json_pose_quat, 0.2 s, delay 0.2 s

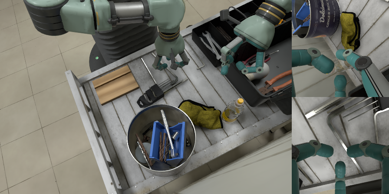R 490 49 39, 0 0 -100, -77 -64 0, 24, tips 0 -21 132, 17 10 132, -17 10 132. L 656 135 152, 20 -70 -68, -82 26 -51, 9, tips 0 0 147, 16 -10 108, -16 -10 108. Base. Camera 858 -147 643, -43 9 -90, 44 89 -12
{"right": {"position": [0.490, 0.049, 0.039], "rotation": [0.001, 0.906, -0.424, 0.001], "gripper": 0.024, "thumb": [0.000, -0.021, 0.132], "index": [0.017, 0.010, 0.132], "middle": [-0.017, 0.010, 0.132]}, "left": {"position": [0.656, 0.135, 0.152], "rotation": [0.102, 0.472, -0.787, 0.384], "gripper": 0.009, "thumb": [0.000, 0.000, 0.147], "index": [0.016, -0.010, 0.108], "middle": [-0.016, -0.010, 0.108]}, "base": [0.000, 0.000, 0.000]}

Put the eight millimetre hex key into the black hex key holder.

{"right": {"position": [0.490, 0.047, 0.004], "rotation": [-0.002, 0.910, -0.415, 0.001], "gripper": 0.025, "thumb": [0.000, -0.021, 0.133], "index": [0.018, 0.010, 0.133], "middle": [-0.018, 0.010, 0.132]}, "left": {"position": [0.657, 0.135, 0.152], "rotation": [0.102, 0.472, -0.787, 0.383], "gripper": 0.010}}
